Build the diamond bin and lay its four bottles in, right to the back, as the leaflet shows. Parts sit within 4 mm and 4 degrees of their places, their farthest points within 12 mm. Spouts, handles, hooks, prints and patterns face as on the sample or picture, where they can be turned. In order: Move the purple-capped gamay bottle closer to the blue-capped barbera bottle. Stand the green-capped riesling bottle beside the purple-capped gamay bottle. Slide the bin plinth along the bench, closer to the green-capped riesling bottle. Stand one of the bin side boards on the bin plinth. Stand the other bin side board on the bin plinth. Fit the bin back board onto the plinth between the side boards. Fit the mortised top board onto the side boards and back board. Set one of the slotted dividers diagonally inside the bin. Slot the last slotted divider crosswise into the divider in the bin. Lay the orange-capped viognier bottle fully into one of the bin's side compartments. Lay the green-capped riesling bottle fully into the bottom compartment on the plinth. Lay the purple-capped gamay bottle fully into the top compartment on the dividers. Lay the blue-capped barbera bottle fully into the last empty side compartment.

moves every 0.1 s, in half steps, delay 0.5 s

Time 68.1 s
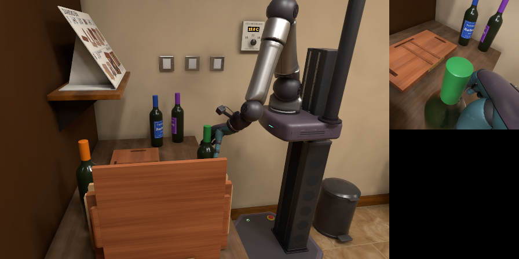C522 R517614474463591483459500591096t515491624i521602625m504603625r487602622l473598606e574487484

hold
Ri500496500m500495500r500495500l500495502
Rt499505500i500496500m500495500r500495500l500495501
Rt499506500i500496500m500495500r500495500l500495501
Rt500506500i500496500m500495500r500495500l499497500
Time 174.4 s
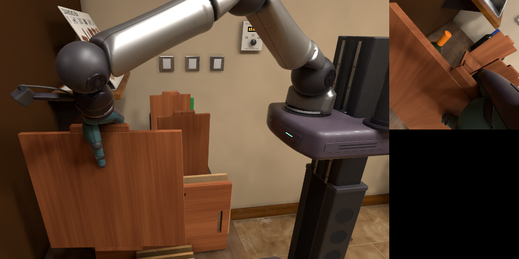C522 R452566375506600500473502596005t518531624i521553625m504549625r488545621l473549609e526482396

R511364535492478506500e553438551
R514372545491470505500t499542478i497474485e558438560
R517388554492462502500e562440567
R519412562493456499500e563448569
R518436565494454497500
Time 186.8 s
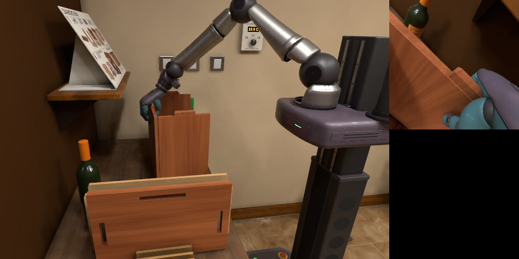C522 R456592506499600504408500461005t516530624i521551625m504549625r487547621l473549609e545483500

hold
hold
R504496498
R504498498t504536484i499482491m501490494
Rt501512497i500494498m500496499r500498499
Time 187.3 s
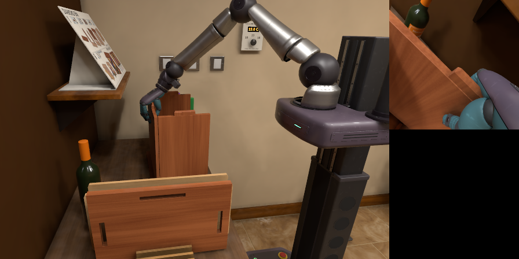C522 R456592506499600504408501461005t516530624i521551625m504549625r487547621l473549609e545482500

Rt500499500i500501500m500501500r500501500l500501500
Rt500497500i501503500m501503500r500503500l500504500
Rt500496499i500505499m501505499r500505500l500505500
Rt500487499i500518500m501520499r500521500l499523501
Rt500489500i500519500m501516499r500518500
Rt499496500i500513500m501515500r501512500l500515500
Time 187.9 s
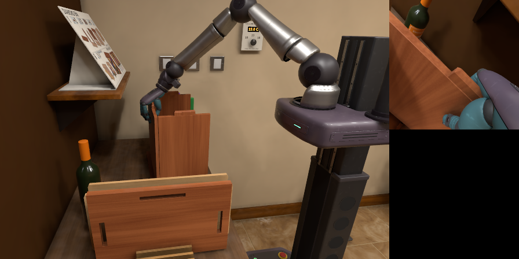C522 R456592506499600503408500461006t516530624i520552625m502549625r487547622l473549609e545482500

Rt499503501i500504500r501508500l501507499
hold
R502496499
R502478499
R502454499
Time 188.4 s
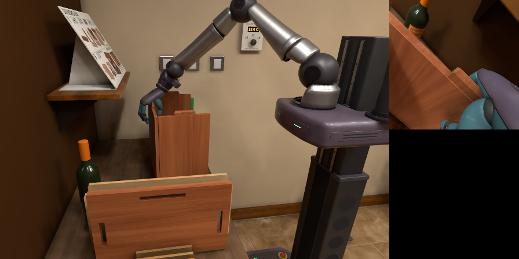C522 R457592506499600503408500461034t516518624i521568625m504566625r487564622l472568610e545482500

R504422498
R504396495
R506384481499504498500
R509388461495510498500t500501500l500499500
R513414426487518496500
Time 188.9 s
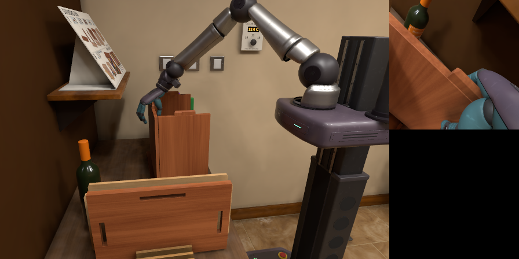C522 R456591506499600503408500461036t515521625i521572625m504572625r488572622l473575609e546482500

R518444396481526494500m500499500
R521466374478532491500
R522476369476534492500t500502499m500501500r500499500
R523480366476536492500t500501500i500499500m500500501
R526480367476534492500i500501500m500501500
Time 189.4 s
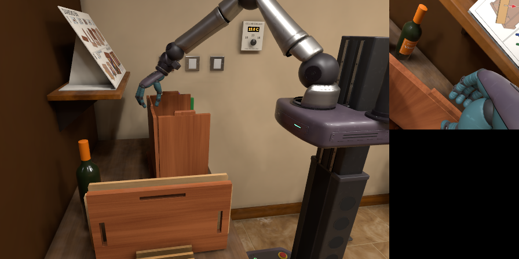C522 R457572504499600503407500463036t515521625i521572625m504572625r488572622l473575609e551470492

R526480367476534492500t500505500i500498500m500499500
R526480367476534492500t500499500i500499500
R526482367476536492500t500499500
R526482367474536493500l500499500
R531486369475536495500
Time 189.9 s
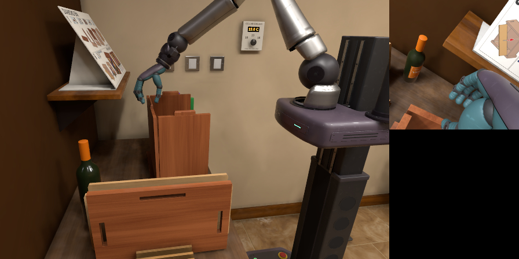C522 R461563479503599487401501484034t515523624i521572625m504572625r488572622l473574609e555460478

R537490371475538495500
R547498377477540499500
R556506386479544499500t500501500
R566516396481544503500m500499500
R573524406485546506500
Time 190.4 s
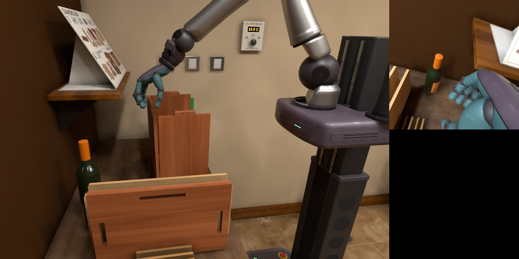C522 R465559450502595469401506510033t515523624i521571625m504571625r488571622l473574609e560453463

R582532419487546509500e535494428
R589540432490546512500r500499500e527498439
R596548446493546513500i500499500e511504452
R600556457496544513500e497512447
R602560467498544514500
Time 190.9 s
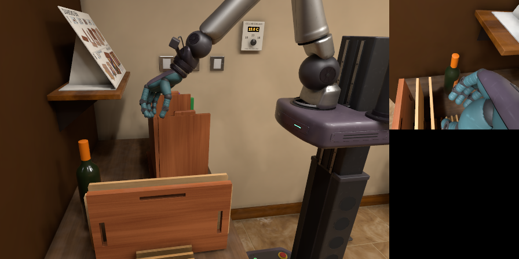C522 R474559424492588454408511537032t515524624i521571625m504571625r488571622l473573609e567449448

R605564473501544515500
R605566477502546517500
R606566479502546517500
R606566479502546517500
R606566479502544517500
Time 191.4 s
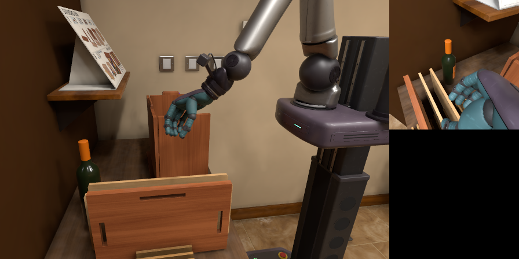C522 R492568409469583454424507565031t515524624i521570625m504570625r488570622l473573609e572449435

R602566479502544517500
R596562482501540515500
R580552485502534512500
R561538491502526508500
R536522495
